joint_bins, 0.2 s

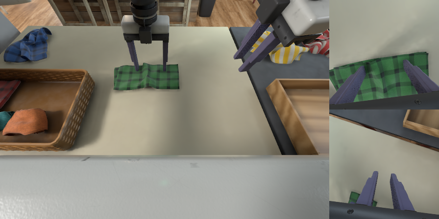R joints 133 49 -113 117 -72 83 -37, 425 -209 906, 21 0 -98, -96 -17 -21, 30. L joints 104 13 -105 73 107 -83 57, 526 52 795, 0 0 -100, 0 -100 0, 93. Torso joints 192. Base. Head 0 60. Camera 136 0 1144, 50 0 -87, 0 -100 0

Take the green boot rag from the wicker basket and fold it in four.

128 128 128 128 128 128 128 60 128 132 128 132 127 130 128 197 128 128 128 128 128 128
